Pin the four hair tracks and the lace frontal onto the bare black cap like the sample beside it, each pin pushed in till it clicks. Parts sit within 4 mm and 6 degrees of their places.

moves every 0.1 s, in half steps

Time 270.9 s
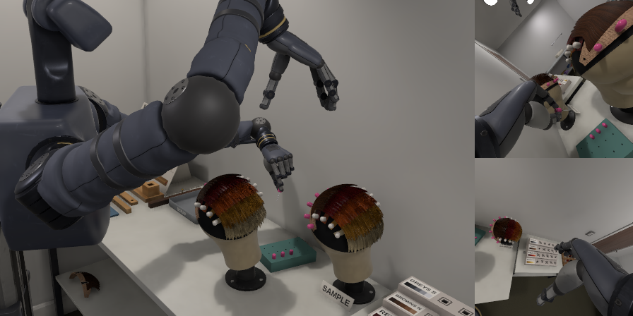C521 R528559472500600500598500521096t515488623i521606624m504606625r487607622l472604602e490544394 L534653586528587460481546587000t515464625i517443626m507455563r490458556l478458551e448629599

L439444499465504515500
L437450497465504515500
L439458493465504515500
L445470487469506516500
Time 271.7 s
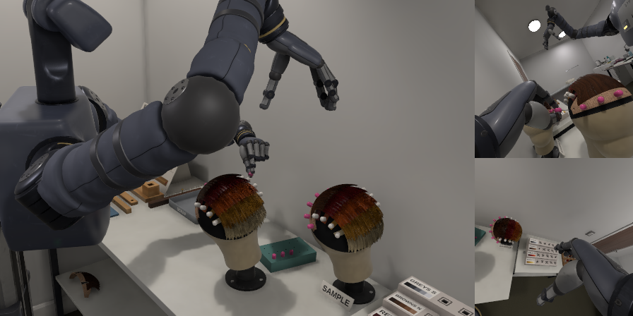C521 R528559472500600500598500521096t515488623i521606624m504606625r487607622l472604602e490544394 L513639581509566425473574562000t515464625i517443626m507455563r490457556l478458551e435635602

L498502495496500501500
hold
hold
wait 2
L501502498
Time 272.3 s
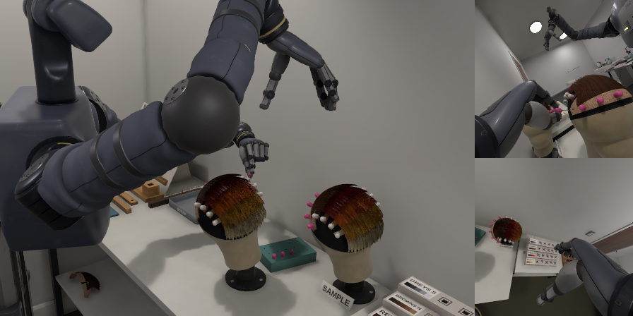C521 R528559472500600500598500521096t515488623i521606624m504606625r487607622l472604602e490544394 L512639581509565424473575561000t515464625i517443626m507455563r490457556l478458551e434636602

L498504495
L496506492
L496504492500498500500
L496504492
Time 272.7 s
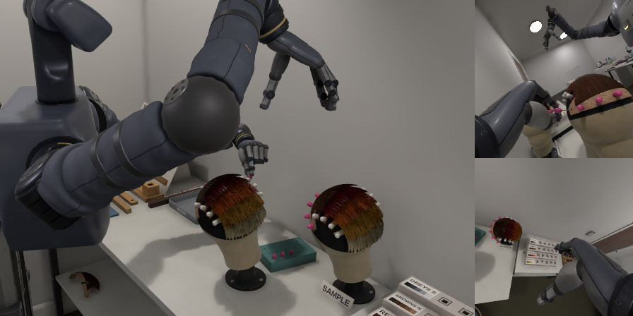C521 R528559472500600500598500521096t515488623i521606624m504606625r487607622l472604602e490544394 L512641579510565425472575561000t515464625i517443626m507455563r490457556l478458551e433637601

L494506494
L496504494
L496504492
L496504494
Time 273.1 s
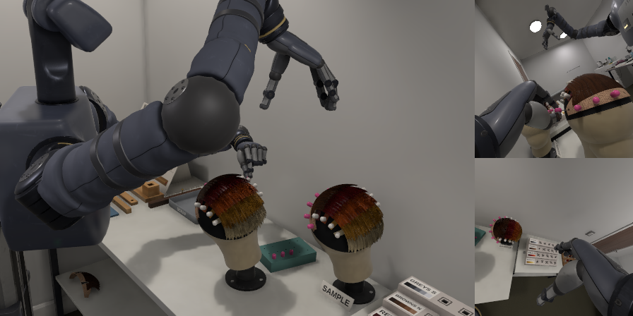C521 R528559472500600500598500521096t515488623i521606624m504606625r487607622l472604602e490544394 L511641578510565425472575561000t515464625i517443626m507455563r490457556l478458551e431638601

hold
hold
hold
L498504495t504477491i503522491l500500501
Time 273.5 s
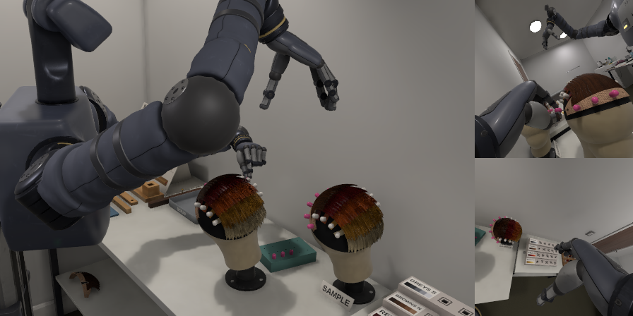C521 R528559472500600500598500521096t515488623i521606624m504606625r487607622l472604602e490544394 L511642578510565425472575561000t515464625i517443626m507455563r490457556l478458551e431638601

L493510489t505471487i505527487
L490512486i504528486
L488512485
L491510484
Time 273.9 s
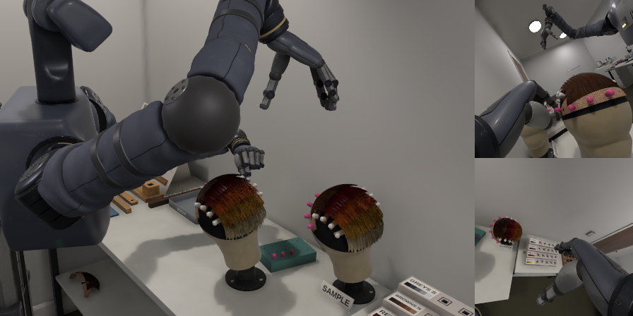C521 R528559472500600500598500521096t515488623i521606624m504606625r487607622l472604602e490544394 L509644575510565425472575560000t515463624i516443626m507455563r490457556l478458551e429640601

L492512482
L490514480
L490512481
L492510487
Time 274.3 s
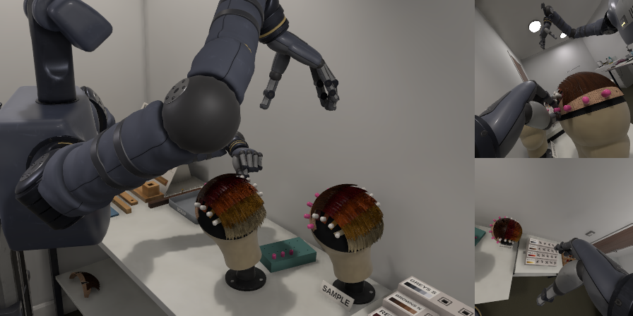C521 R528559473500600500598500521096t515488623i521606624m504606625r487607622l472604602e490544394 L508645574511565425472575560000t514463624i516443626m507455563r490457556l478458551e426642600

L494510487499502502500
hold
hold
L498504493t504486495i503515494
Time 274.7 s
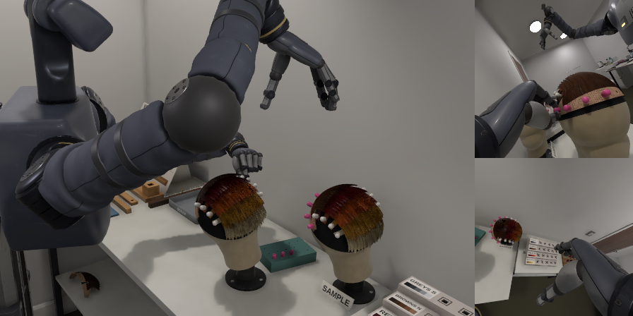C521 R528559473500600500598500521096t515488623i521606624m504606625r487607622l472604602e490544394 L508645574511564424472575560000t514463624i516442626m507455563r490457556l478458551e426642600

L503500497t501500500i500501500
L503498497t500502500i500499500
L501498498t499502500i499497500
L504496506t499502500i499496500
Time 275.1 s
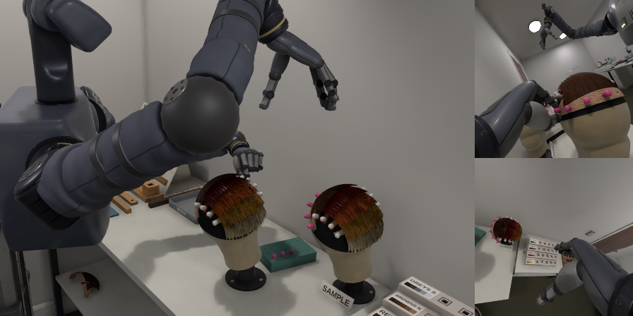C521 R528559472500600500598500521096t515488623i521606624m504606625r487607622l472604602e490544394 L508644574510565424472575560003t514466624i516441626m507455563r490457556l478458551e427641600

L512490515502500501500t500502500i499496500
L517488523508502501500
L523494525516502502500m500500502r500500503l501502502
L532512518525504501500i500500499m500501507r500501504l500501503
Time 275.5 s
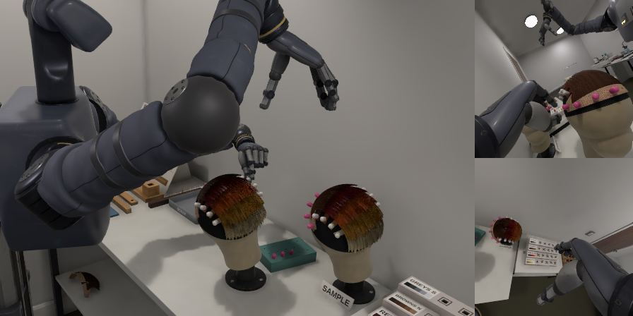C521 R528559472500600500598500521096t515488623i521606624m504606625r487607622l472604602e490544394 L512643579508571430473569567007t514468624i515437626m507456564r490458558l478459553e433637601

L541532510532504501500t501501500m499500505r500502507l501502505
L544548503535504502500i500501500m499500503l500501503
L544560497537504503500m500500502r500499503e541476493
L542570490537506503500i500501500r500500502l500500502e540482489
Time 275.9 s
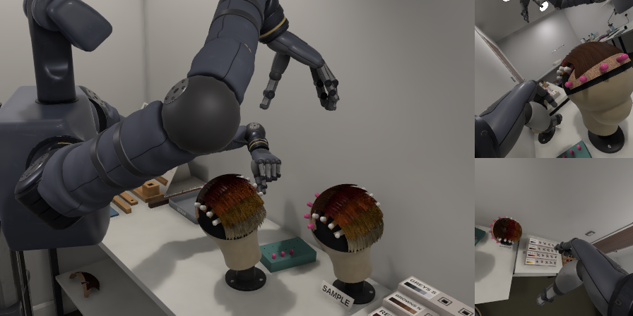C521 R528559472500600500598500521096t515488623i521606624m504606625r487607622l472604602e490544394 L521653580505585447474552581007t515469624i515437626m506456569r490459563l478460556e442632600

L539574486537506503500m500500502r500500502
L536580481535504502500m500500502
L533584478536504500500m500500502r500501501l501500502
L527590473538506501500m500500502r500501501
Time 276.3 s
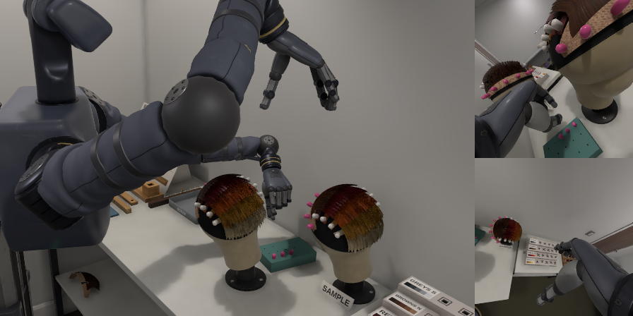C521 R528559472500600500598500521096t515488623i521606624m504606625r487607622l472604602e490544394 L529674576502597475478525594007t515469624i515438625m507456572r490460566l479461559e450631596

L523588472537506503500m500500502
L516582474532504501500m500500502
L508572477527502501500
L503554486519502500500
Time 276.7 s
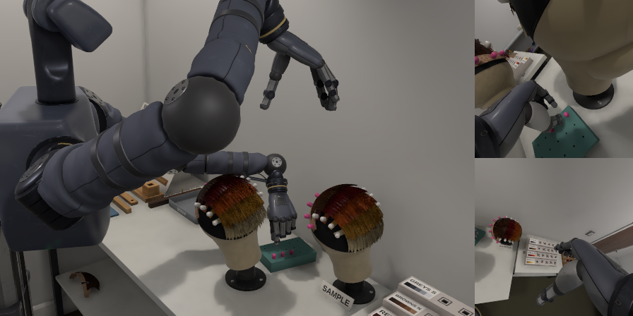C521 R528559472500600500598500521096t515488623i521606624m504606625r487607622l472604602e490544394 L532691572500600497480503598007t515469624i515438625m507456574r490460566l479461560e454634590

L500532494511502500500
L498516499
hold
hold
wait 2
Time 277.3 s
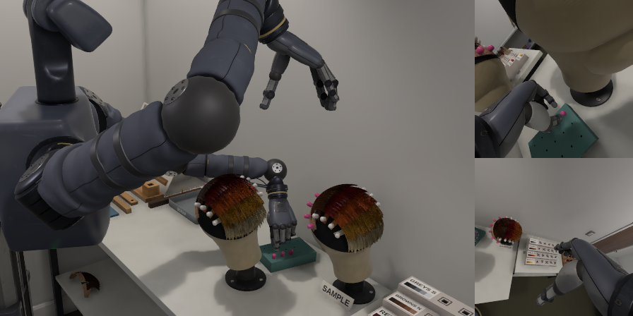C521 R528559472500600500598500521096t515488623i521606624m504606625r487607622l472604602e490544394 L532694572500600500481500598007t515469624i515438625m507456574r490460566l479461560e454635588

L500508500
L498518499
L498526499
L498530499
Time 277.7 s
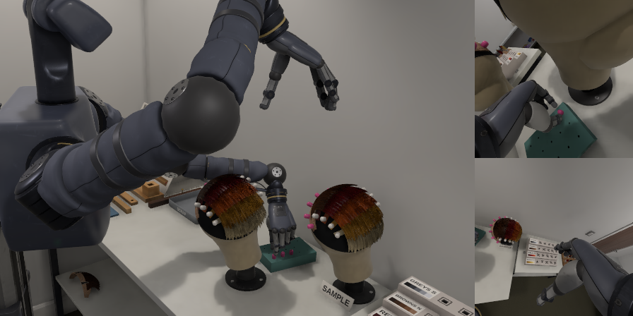C521 R528559472500600500598500521096t515488623i521606624m504606625r487607622l472604602e490544394 L532698572500600500481500598007t515469624i515438625m507456574r490460566l479461560e455636587

L500526500
L500518500
L500508500
hold
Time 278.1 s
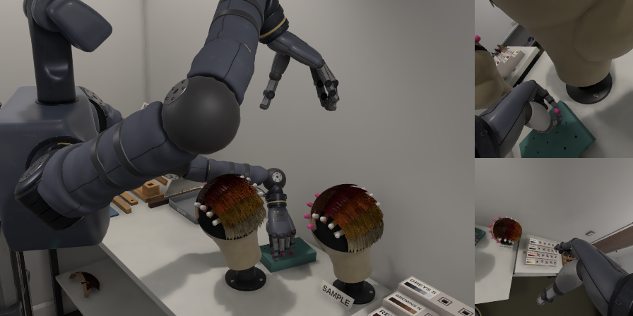C521 R528559472500600500598500521096t515488623i521606624m504606625r487607622l472604602e490544394 L532701572500600500481500598007t515469624i515438625m507456574r490460566l479461560e456637585

hold
Lt500495500i501505500
hold
Lt500495500i501505500
Lt500499499i500502499
Lt501494498i501507498m500500499r500500499l500500499
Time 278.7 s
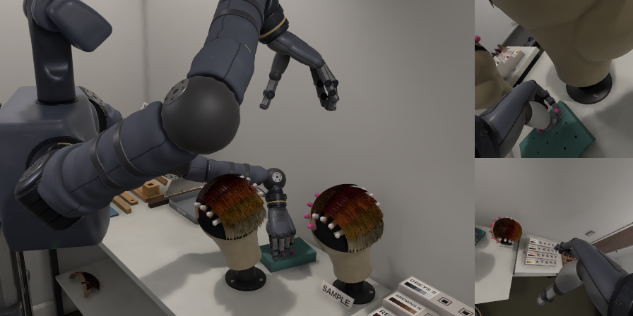C521 R528559472500600500598500521096t515488623i521606624m504606625r487607622l472604602e490544394 L532701572500600500481500598002t515466625i516441626m507456574r490460566l479461560e456637585

Lt501488496i501511496m500500497r500500497l500500497
Lt501485495i502514495
Li502513495m500500497r500500497l501500497
L500494500m500500497r500500497l501499498
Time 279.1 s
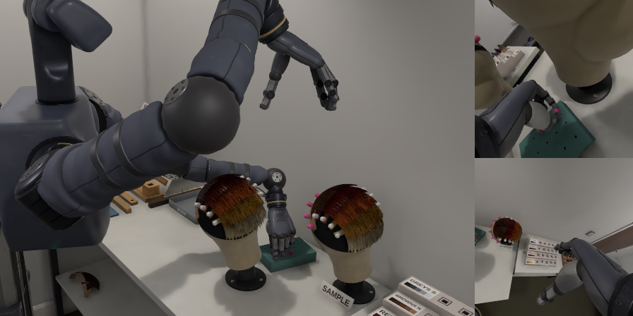C521 R528559472500600500598500521096t515488623i521606624m504606625r487607622l472604602e490544394 L532701572500600500481500598000t515464624i516443625m507456571r490460563l479461556e456637585

L500482500t502487496i502514495m500500497r500500497l501499498
L500466500m500500497r500500497l500500498
L500452500
L499438504499498497500i502513495m500500497r500499497l500500498e483484530
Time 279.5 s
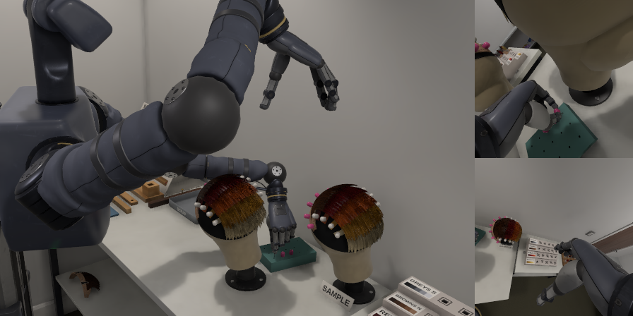C521 R528559472500600500598500521096t515488623i521606624m504606625r487607622l472604602e490544394 L532696572500600500481500598000t515464624i516443625m507456568r490460560l479460554e454636588

L495424509498498495500
L487412519494498492500t502486495m500500497l500499498
L478404531494498487500
L468402542493496485500m500499498r499499499l500499499
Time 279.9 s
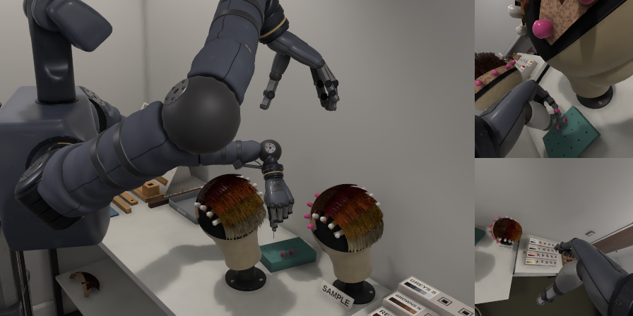C521 R528559472500600500598500521096t515488623i521606624m504606625r487607622l472604602e490544394 L530676575507600497480504598000t515464624i516443625m507456564r490459557l478459552e447632597

L460406547489496483500
L450414550487496483500
L439422552488496481500r500498499
L427430550485494476500
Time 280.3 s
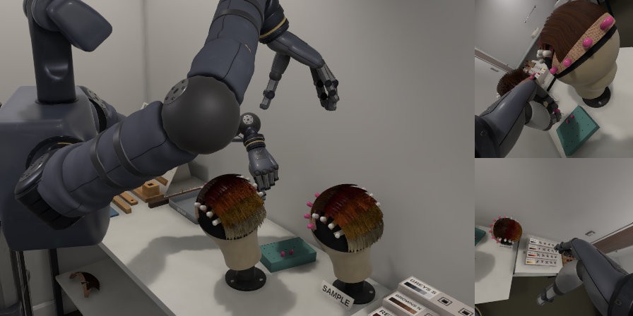C521 R528559472500600500598500521096t515488623i521606624m504606625r487607622l472604602e490544394 L520657586521597490478515596000t515464624i516443625m507455563r490458556l478459551e432629608

L416438544484494473500
L412448532484494473500e373470535
L417462517484494473500e374466525
L426472505486496474500e388486504
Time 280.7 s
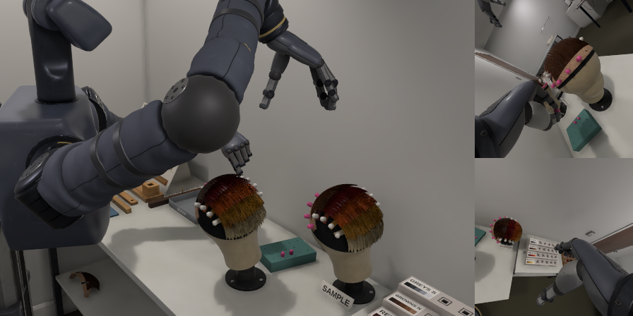C521 R528559472500600500598500521096t515488623i521606624m504606625r487607622l472604602e490544394 L502645593541589481478530593000t515464624i516443625m507455563r490457556l478459551e405623615

L427480495485496476500e405532474
L425486490483494475500e413566447
L419492482484494473500
L415496471483492471500
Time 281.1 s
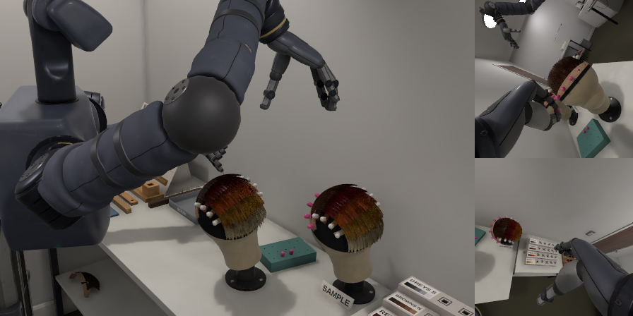C521 R528559472500600500598500521096t515488623i521606624m504606625r487607622l472604602e490544394 L489641591556579474481542589000t515464624i516443625m507455563r490457556l478459551e385633606

L413502458481492470500
L417508447479492469500
L426514439480492467500
L439520433480494467500e444550365
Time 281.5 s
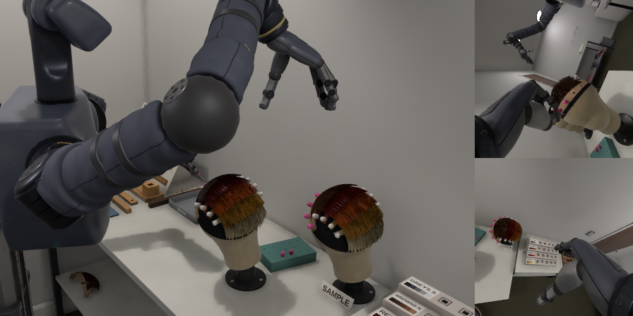C521 R528559472500600500598500521096t515488623i521606624m504606625r487607622l472604602e490544394 L470641580576557468489559580000t515464624i516443625m507455563r490457556l478459551e367649581

L456524433482494468500e461538373
L475524440482494472500
L491522454485494478500
L506516472491496484500
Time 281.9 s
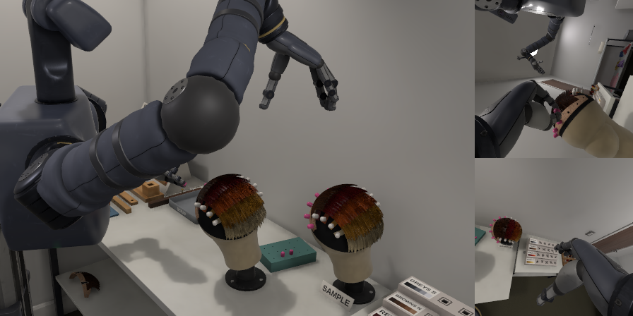C521 R528559472500600500598500521096t515488623i521606624m504606625r487607622l472604602e490544394 L463644567587536467499570571000t515464624i516443625m507455563r490457556l478459551e362656557

L512510485495498490500
hold
hold
L500500500
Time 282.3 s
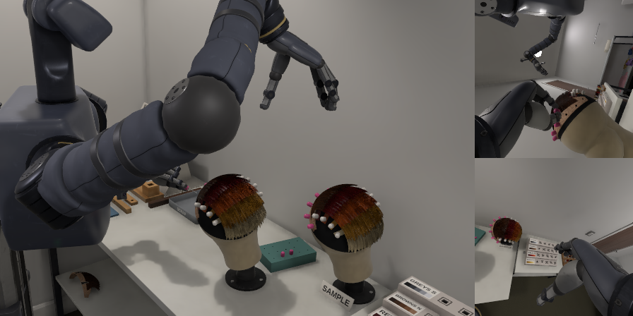C521 R528559472500600500598500521096t515488623i521606624m504606625r487607622l472604602e490544394 L465646565589531467501571570000t515464624i516443625m507455563r490457556l478459551e363657554

hold
hold
hold
L503502499500502500500
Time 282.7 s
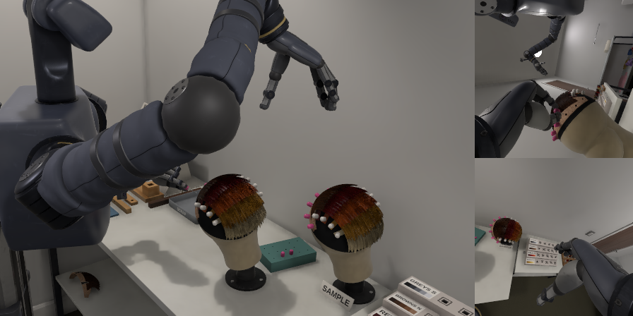C521 R528559472500600500598500521096t515488623i521606624m504606625r487607622l472604602e490544394 L465646565589531467501571570000t515464624i516443625m507455563r490457556l478459551e363657554

L505502498
L508504496
L508504496499500502500
L508504496
